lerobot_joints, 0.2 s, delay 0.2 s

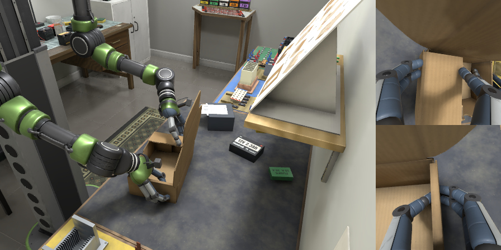R joints -4 -3 76 55 -54 44, 540 -120 28, 62 9 -78, 15 -99 1, 3, tips 0 -12 143, 12 9 144, -12 9 145. L joints 2 -10 89 73 -59 61, 505 91 92, 53 -28 -80, 12 -91 40, 70, tips 0 49 145, 12 -36 145, -12 -39 144. Torso joints 793. Base. Camera 814 -631 691, -30 77 -57, 92 38 3
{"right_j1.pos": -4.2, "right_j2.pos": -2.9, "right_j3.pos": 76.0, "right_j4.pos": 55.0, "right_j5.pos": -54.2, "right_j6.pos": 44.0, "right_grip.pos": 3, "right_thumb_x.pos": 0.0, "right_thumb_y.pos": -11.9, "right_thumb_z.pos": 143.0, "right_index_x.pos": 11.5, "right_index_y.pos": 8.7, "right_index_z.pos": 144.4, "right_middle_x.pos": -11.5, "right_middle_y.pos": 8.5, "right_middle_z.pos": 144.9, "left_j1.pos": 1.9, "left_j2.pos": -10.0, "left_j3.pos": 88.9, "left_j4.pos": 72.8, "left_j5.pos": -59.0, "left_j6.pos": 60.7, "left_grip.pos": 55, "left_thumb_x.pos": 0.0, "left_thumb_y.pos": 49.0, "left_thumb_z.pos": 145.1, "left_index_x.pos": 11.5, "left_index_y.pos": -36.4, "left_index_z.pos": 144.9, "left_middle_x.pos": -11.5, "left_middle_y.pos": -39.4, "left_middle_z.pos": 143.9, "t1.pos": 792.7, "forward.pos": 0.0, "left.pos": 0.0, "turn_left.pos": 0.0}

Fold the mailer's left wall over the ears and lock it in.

{"right_j1.pos": -4.0, "right_j2.pos": -2.7, "right_j3.pos": 75.0, "right_j4.pos": 55.1, "right_j5.pos": -54.4, "right_j6.pos": 44.0, "right_grip.pos": 0, "right_thumb_x.pos": 0.0, "right_thumb_y.pos": 6.4, "right_thumb_z.pos": 134.4, "right_index_x.pos": 11.5, "right_index_y.pos": -5.4, "right_index_z.pos": 138.9, "right_middle_x.pos": -11.5, "right_middle_y.pos": -5.8, "right_middle_z.pos": 138.7, "left_j1.pos": -6.8, "left_j2.pos": -10.1, "left_j3.pos": 88.1, "left_j4.pos": 58.7, "left_j5.pos": -47.1, "left_j6.pos": 66.1, "left_grip.pos": 18, "left_thumb_x.pos": 0.0, "left_thumb_y.pos": 17.0, "left_thumb_z.pos": 139.6, "left_index_x.pos": 11.5, "left_index_y.pos": -21.6, "left_index_z.pos": 143.5, "left_middle_x.pos": -11.5, "left_middle_y.pos": -22.9, "left_middle_z.pos": 144.0, "t1.pos": 791.0, "forward.pos": 0.1, "left.pos": -0.1, "turn_left.pos": 0.0}
